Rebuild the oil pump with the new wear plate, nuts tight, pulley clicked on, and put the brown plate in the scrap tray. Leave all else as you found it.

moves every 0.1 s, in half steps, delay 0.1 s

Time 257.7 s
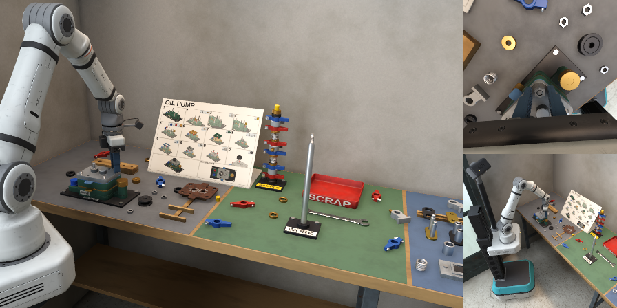C521 R405646583500600500546500411023e389521519

hold
hold
hold
R500500500500526500500
R500500500500572500500
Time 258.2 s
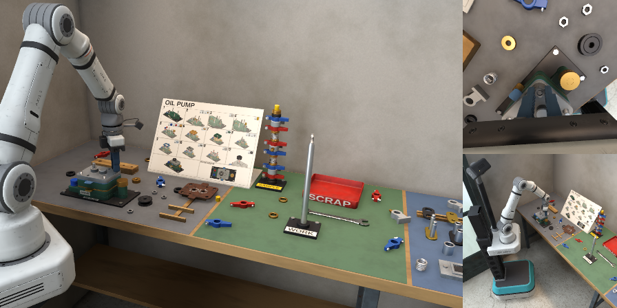C521 R405646583500600500546500411016e389521519

R500500500500606500500
R500500497500620500500
R500500497500622500500
R500500497499622502500
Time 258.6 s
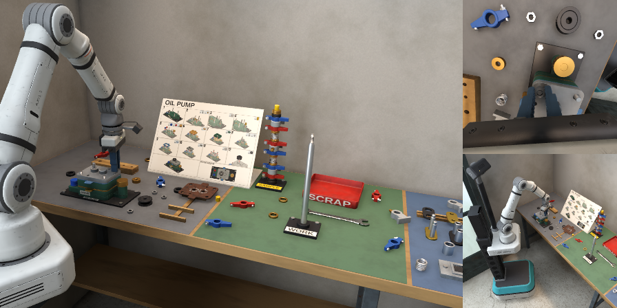C521 R405646583500600500483500401016e389521519

R500500497499622502500
R500500497499624502500
R500500497499624502500
R500500497499622502500
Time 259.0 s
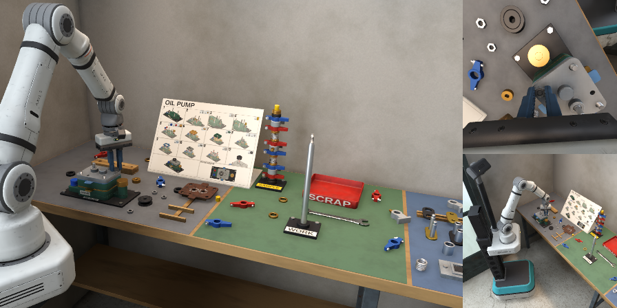C521 R405646583500600500413500450016e389521519

R500500497499622502500
R498500496499622502500
R498500496499624502500
R498500496499624502500
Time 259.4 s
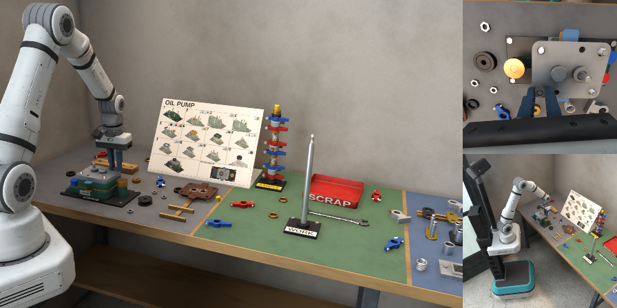C521 R405646583501600500406501534016e388521519

R498500496500622503500
R497500498500622503500
R497500498500622503500
R497500498499622502500
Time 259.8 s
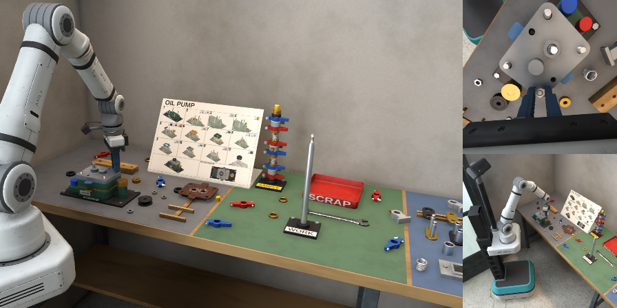C521 R406646583501600500466500594016e389521519

R497500498500622503500
R497500498500624503500
R497500498499624502500
R498500499499622502500
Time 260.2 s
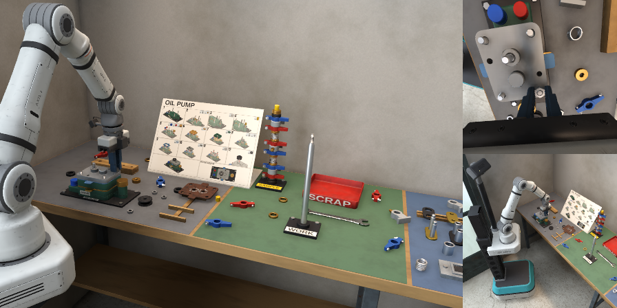C521 R406646583501600500550499587016e389521519

R498500499499622502500
R498500499499622502500
R498500499500596503500
R498500499500550503500
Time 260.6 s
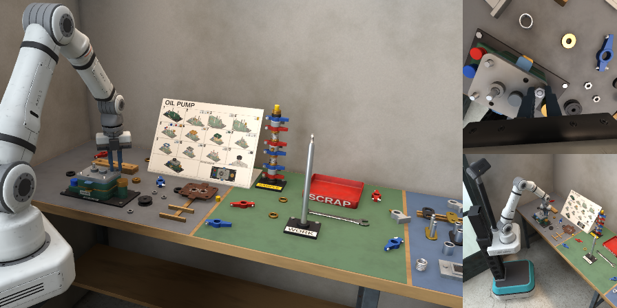C521 R405646583501600500598499518016e389521519

R498500499499516502500
hold
hold
hold
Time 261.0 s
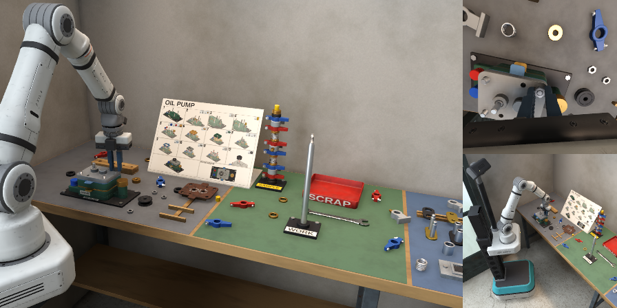C521 R405646583500600500600500495016e389521519

R498500499500500500510
hold
hold
hold
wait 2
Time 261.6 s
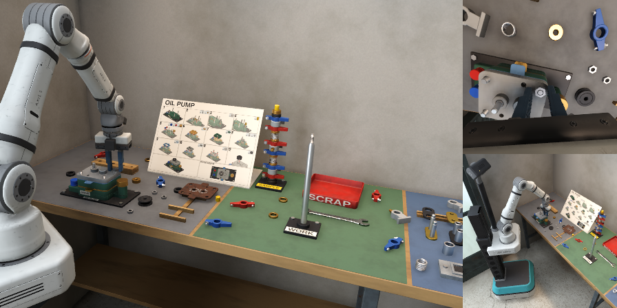C521 R405646583500600500600500495026e389521519

R500498500500474500500
R500498500500426500500
R500500500500392500500
R500500500500380500500
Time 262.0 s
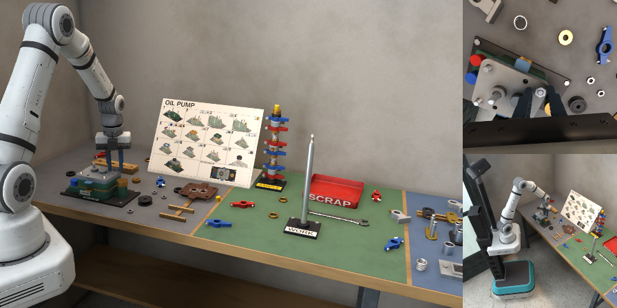C521 R405646583500600500596500528026e389521519

R500500500500378500500
R500500500502376501500
R500500500502378501500
R500500500501378498500
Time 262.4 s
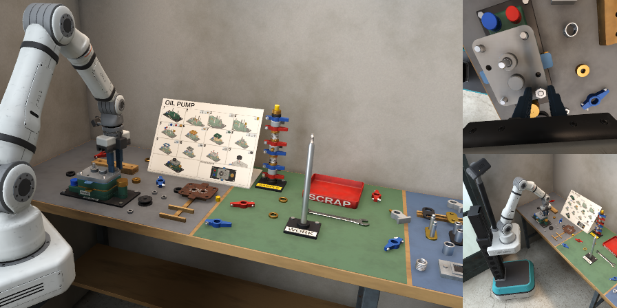C521 R405646583500600500541500591026e389521519

R500498500501378498500
R500500500500376500500
R500500500500378500500
R500500500500378500500
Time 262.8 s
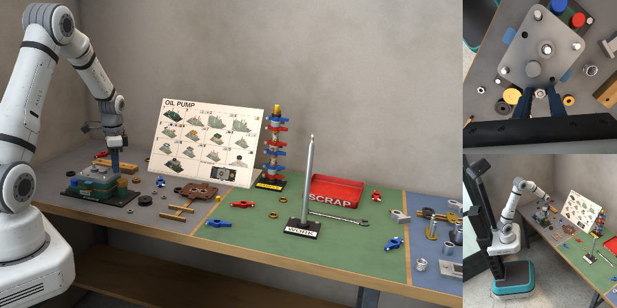C521 R405646583500600500456500590026e389521519

R500498500500378500500
R500500500500376500500
R500500500501376498500
R500500500501378498500
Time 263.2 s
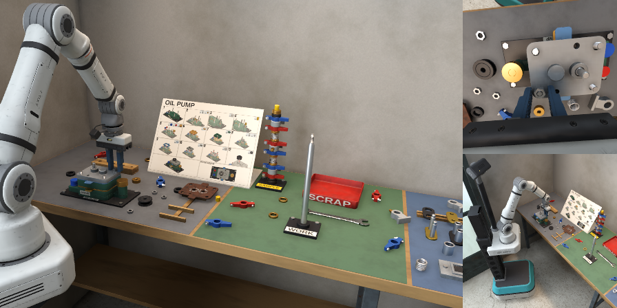C521 R405646583500600500403500524026e389521519

R500498500500378500500
R500500500500378500500
R500500500502378501500
R498500499502378501500
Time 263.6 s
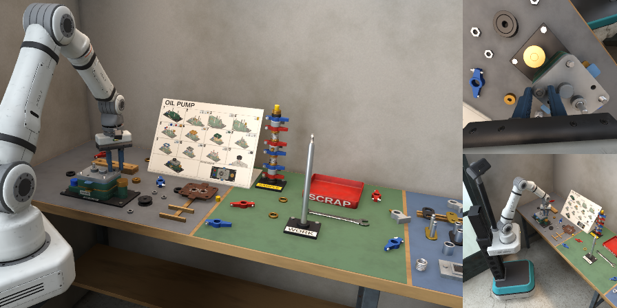C521 R405646583500600500419500441026e389521519

R501500498501378498500
R500500500501378498500
R500498500501376498500
R500498500500376500500
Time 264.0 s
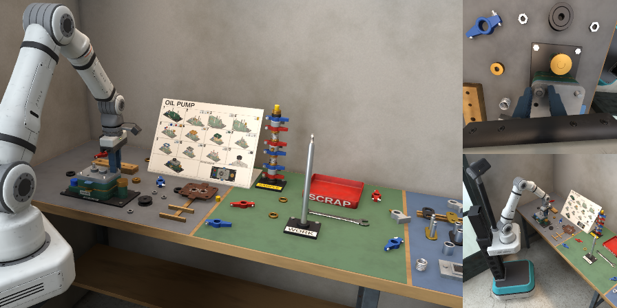C521 R405646583500600500492500400026e389521519

R500500500500404500500
R500500500500450500500
hold
hold
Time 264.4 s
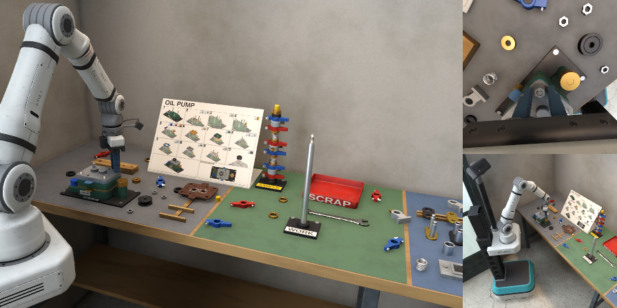C521 R405646583500600500546500411026e389521519

hold
R500500500500500500474
hold
hold
hold
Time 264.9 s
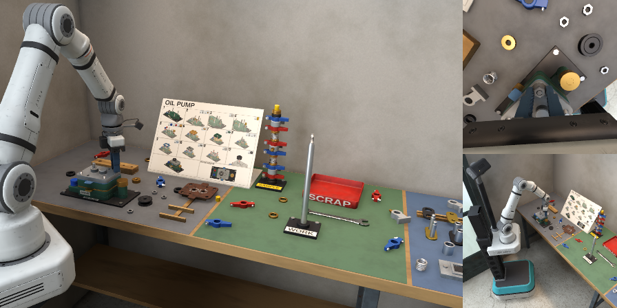C521 R405646583500600500546500411017e389521519

hold
hold
R500500500500526500500
R500500500500572500500
R500500500500608500500
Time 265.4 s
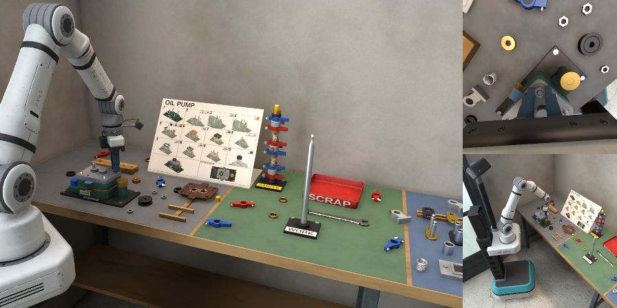C521 R405646583500600500541500409016e389521519

R501500498500620500500
R501500498500622500500
R500500497499622502500
R500500497499622502500
